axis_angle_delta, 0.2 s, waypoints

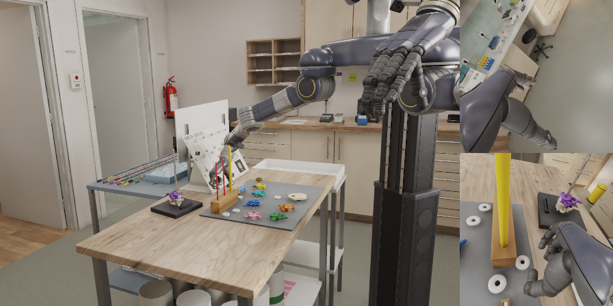R 264 -615 48, -6 36 -93, 98 18 1, 24, tips 16 19 107, 17 73 107, 6 44 74, -10 40 65, -21 39 59. L 364 378 499, 0 0 -100, -100 0 0, 96, tips 15 12 123, 21 -106 124, 4 -106 125, -13 -107 122, -28 -104 102. Base. Camera 831 805 565, -38 -90 -23, -92 40 -4

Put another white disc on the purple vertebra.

right position: 0.0 0.0 0.0; rotation: 0.23 0.34 -0.91 0.1; thumb: 0.0 0.0 0.0; index: 0.0 0.2 0.1; middle: 0.0 0.0 0.0; ring: 0.0 0.0 0.1; little: 0.0 0.1 0.0
left position: 0.0 0.0 0.0; rotation: -0.18 -0.98 0.00 0.1
base: 0.0 0.0 0.0
